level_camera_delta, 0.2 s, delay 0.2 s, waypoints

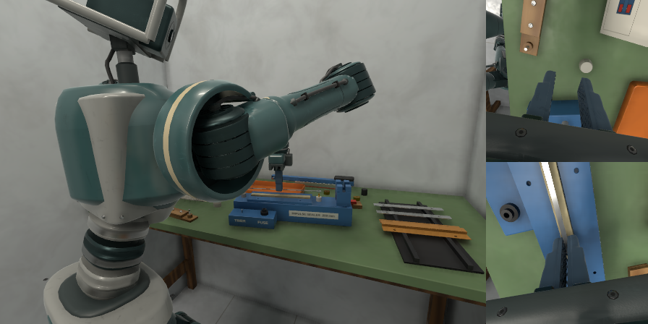R 107 282 798, 0 100 0, 28 0 96, 4. L -183 203 893, -1 100 0, 52 0 86, 28. Base. Camera 391, -1 23 97, 100 6 0

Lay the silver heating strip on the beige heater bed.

R501506500500500500496 L500500500500500499500 B500500500
